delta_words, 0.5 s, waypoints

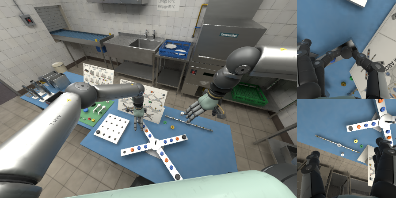R 280 445 296, 0 100 0, -99 0 -12, 126, tips 0 -75 145, 23 74 147, 0 74 147, -23 74 147. L -68 692 413, 0 100 -10, 7 10 99, 23, tips 0 22 145, 23 -84 142, 0 -20 146, -23 -84 142. Base. Head -7 47. Camera 780, 0 73 68, 100 0 0

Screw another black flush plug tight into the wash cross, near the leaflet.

R right 0 tipaway 0t500500500i500500500m500500500r500500500 L down 1 near 1 tipaway 1 cw 54 close 16t500488496i500505502m500519493r500506503 B500500500
